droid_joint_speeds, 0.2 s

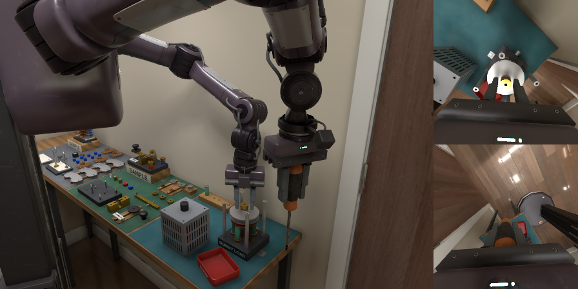R joints 115 53 -127 115 -69 7 -122, 431 -250 334, 0 0 -100, -100 -1 0, 29. L joints 71 12 -105 75 -67 -13 34, 456 26 144, 0 0 -100, 88 -47 0, 32. Torso joints 944. Base. Camera 116 -721 647, 30 88 -36, 94 -33 -1

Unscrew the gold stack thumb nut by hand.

[-0.01, 0.00, 0.00, 0.00, 0.01, -0.01, 0.00, 1.00, 0.24, -0.10, -0.40, 0.05, 0.23, 0.28, -1.73, 0.71, 0.004, 0.000, 0.000, 0.00]
